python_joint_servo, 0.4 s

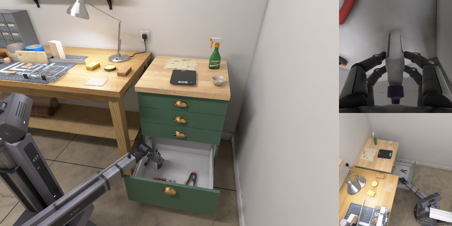R joints -59 82 94 0 -60 -90, 446 671 86, 26 43 -86, -86 50 0, 33, tips 19 -25 146, 18 24 146, -18 23 146, -18 -24 146. Torso joints 154. Camera 724 -313 1273, -16 80 -58, 98 19 0
arm.servo_j([-1.038, 0.082, 0.094, -0.001, -1.043, -1.577])
arm.gripper.move(0.033)
arm.move_thumb(0.019, -0.025, 0.146)
arm.move_index(0.018, 0.024, 0.146)
arm.move_middle(-0.018, 0.023, 0.146)
arm.move_ring(-0.018, -0.024, 0.146)
torso.move(0.154)

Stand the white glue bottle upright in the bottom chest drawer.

arm.gripper.move(0.040)
arm.move_thumb(0.019, -0.028, 0.146)
arm.move_index(0.018, 0.028, 0.146)
arm.move_middle(-0.018, 0.026, 0.146)
arm.move_ring(-0.018, -0.029, 0.146)
